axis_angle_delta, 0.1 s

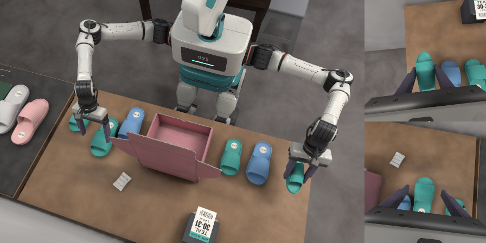R 584 -346 110, 34 1 -94, 4 -100 0, 108. L 499 484 144, 34 3 -94, 9 -100 0, 58. Base. Camera 870 191 1178, -40 -17 -90, -33 94 -3

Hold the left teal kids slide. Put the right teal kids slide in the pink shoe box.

right position: 0.3 0.0 -2.9; rotation: 0.00 0.01 -1.00 0.5
left position: 0.0 0.0 0.0; gripper: 5.2
base: 0.0 0.0 0.0
